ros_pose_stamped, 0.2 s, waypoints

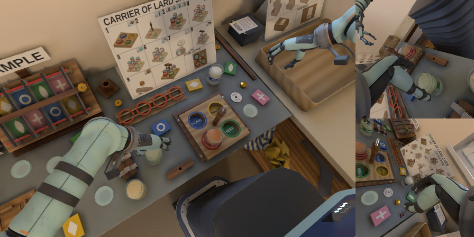R 423 -302 210, -2 -1 -100, 82 57 -2, 36, tips 13 15 104, 18 64 105, 3 64 106. L 399 176 101, 0 -1 -100, 26 96 -1, 76, tips 13 5 105, 18 -83 106, 4 -84 106. Base. Camera 255 210 656, 33 -25 -91, -51 -86 6
right_pose: {position: {x: 0.4228, y: -0.3020, z: 0.2101}, orientation: {x: -0.463, y: -0.886, z: 0.006, w: 0.006}}
right_gripper: {position: 0.0362}
right_thumb: {thumb_x: 0.0127, thumb_y: 0.0150, thumb_z: 0.1041}
right_index: {index_x: 0.0181, index_y: 0.0637, index_z: 0.1049}
right_middle: {middle_x: 0.0034, middle_y: 0.0638, middle_z: 0.1055}
left_pose: {position: {x: 0.3994, y: 0.1764, z: 0.1005}, orientation: {x: 0.133, y: 0.991, z: -0.004, w: 0.003}}
left_gripper: {position: 0.0763}
left_thumb: {thumb_x: 0.0126, thumb_y: 0.0053, thumb_z: 0.1045}
left_index: {index_x: 0.0182, index_y: -0.0831, index_z: 0.1056}
left_middle: {middle_x: 0.0035, middle_y: -0.0839, middle_z: 0.1056}
base: {forward: 0.0000, left: 0.0000, turn_left: 0.000}

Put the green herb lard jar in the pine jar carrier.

right_pose: {position: {x: 0.4230, y: -0.3021, z: 0.2100}, orientation: {x: -0.463, y: -0.886, z: 0.006, w: 0.006}}
right_gripper: {position: 0.0359}
right_thumb: {thumb_x: 0.0129, thumb_y: 0.0152, thumb_z: 0.1040}
right_index: {index_x: 0.0180, index_y: 0.0638, index_z: 0.1049}
right_middle: {middle_x: 0.0034, middle_y: 0.0639, middle_z: 0.1055}
left_pose: {position: {x: 0.4001, y: 0.1771, z: 0.0920}, orientation: {x: 0.128, y: 0.992, z: -0.002, w: 0.006}}
left_thumb: {thumb_x: 0.0127, thumb_y: 0.0053, thumb_z: 0.1046}
left_index: {index_x: 0.0181, index_y: -0.0831, index_z: 0.1057}
left_middle: {middle_x: 0.0036, middle_y: -0.0836, middle_z: 0.1055}
